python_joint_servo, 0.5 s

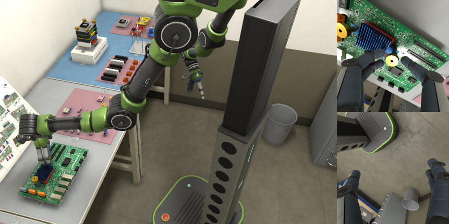R joints 35 19 32 -4 -109 -6, 293 -378 800, -26 18 -95, 83 -46 -31, 126, tips 0 -75 146, 12 74 147, -12 74 147. L joints 35 21 64 31 -82 96, 518 490 941, -13 11 -99, 69 -70 -16, 31, tips 0 24 145, 12 -23 146, -12 -24 146. Torso joints 835. Base. Camera -332 883 2000, 39 -60 -70, -83 -56 2
right.servo_j([0.614, 0.330, 0.562, -0.066, -1.905, -0.100])
right.gripper.move(0.126)
right.move_thumb(0.000, -0.075, 0.146)
right.move_index(0.012, 0.074, 0.147)
right.move_middle(-0.012, 0.074, 0.147)
left.servo_j([0.618, 0.372, 1.112, 0.536, -1.423, 1.673])
left.gripper.move(0.031)
left.move_thumb(0.000, 0.024, 0.145)
left.move_index(0.012, -0.023, 0.146)
left.move_middle(-0.012, -0.024, 0.146)
torso.move(0.835)
base.move(0.000, 0.000, 0.000)

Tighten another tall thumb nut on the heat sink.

right.servo_j([0.614, 0.331, 0.560, -0.065, -1.905, -0.099])
left.servo_j([0.583, 0.288, 1.235, 0.215, -1.021, 2.742])
left.move_index(0.012, -0.024, 0.146)
